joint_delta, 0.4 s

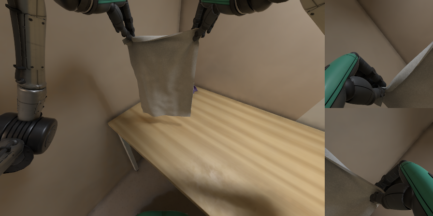R joints 92 48 -49 114 55 -71 41, 561 -108 448, 52 19 -83, 79 28 55, 0, tips 18 41 126, 21 54 127, 2 48 124, -13 47 121, -28 49 109. L joints 73 26 -23 113 38 -89 24, 564 104 450, 52 -18 -84, -79 28 -55, 0, tips 11 -40 125, 19 -51 126, 3 -51 128, -13 -47 122, -28 -49 109. Torso joints 244. Base. Head 0 34. Camera 143 0 504, 75 0 -66, 0 -100 0

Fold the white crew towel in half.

R500500500500501500499500t504547472i497471485m503490494 Lt506477491i501514494m502510494r500499500l500499500 B500500500
